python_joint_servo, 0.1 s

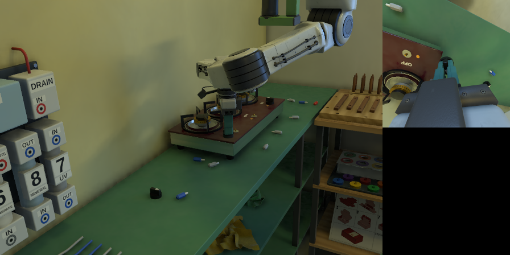R joints -77 82 107 125 -73 -81 99, 630 84 137, 0 1 -100, -51 86 1, 11. Torso joints 488. Base. Camera 54 1236 658, 50 -79 -37, -86 -52 -6
arm.servo_j([-1.348, 1.431, 1.876, 2.180, -1.276, -1.411, 1.723])
arm.gripper.move(0.011)
torso.move(0.488)
base.move(0.000, 0.000, 0.000)

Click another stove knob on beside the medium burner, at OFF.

arm.servo_j([-1.235, 1.446, 1.857, 2.186, -1.305, -1.411, 1.885])
arm.gripper.move(0.000)
